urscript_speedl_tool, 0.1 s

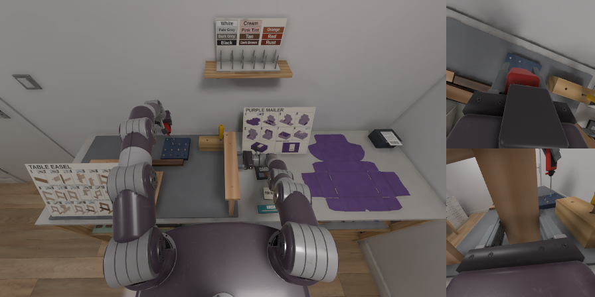R 40 794 513, -100 1 -1, -1 0 100, 70. L -326 688 696, -10 88 47, 98 0 20, 46. Base. Head -1 53. Camera 915, 0 80 60, 100 0 0

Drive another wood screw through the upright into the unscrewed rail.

speedl(in_tool([0.002, -0.004, 0.000, 0.00, 0.00, 0.00]), a=5) # right
rq_move(94) # right
speedl(in_tool([0.012, -0.001, -0.018, 0.00, 0.00, 0.00]), a=5) # left
rq_move(157) # left
set_base([0.000, 0.000, 0.00])
set_head([0.00, 0.00])
